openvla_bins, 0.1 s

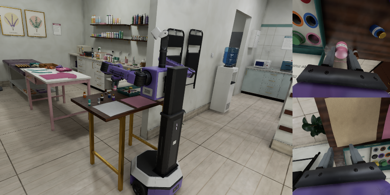R 160 -220 2002, -7 95 31, -68 18 -71, 50. L -331 -118 1872, -25 85 47, -74 15 -66, 38. Base. Camera 579, 7 -95 -31

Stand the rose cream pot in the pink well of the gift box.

128 128 128 128 128 128 136 139 126 139 128 128 128 90 128 128 128
